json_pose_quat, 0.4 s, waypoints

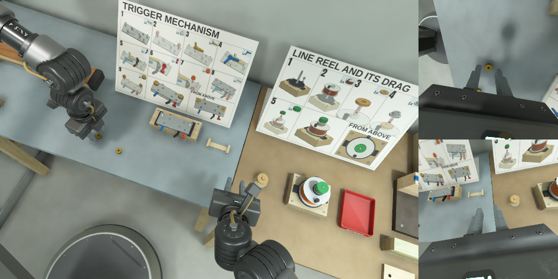R 538 -221 146, 69 32 -65, 42 -91 0, 24. L 431 218 34, 0 0 -100, 99 16 0, 31. Base. Camera 309 -231 843, 37 18 -91, 61 -79 9
{"right": {"position": [0.538, -0.221, 0.146], "rotation": [0.091, -0.887, -0.194, -0.410], "gripper": 0.024}, "left": {"position": [0.431, 0.218, 0.034], "rotation": [0.001, -0.648, -0.762, 0.002], "gripper": 0.031}, "base": [0.000, 0.000, 0.000]}

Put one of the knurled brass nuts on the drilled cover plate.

{"right": {"position": [0.538, -0.222, 0.146]}, "left": {"position": [0.431, 0.219, 0.015]}}
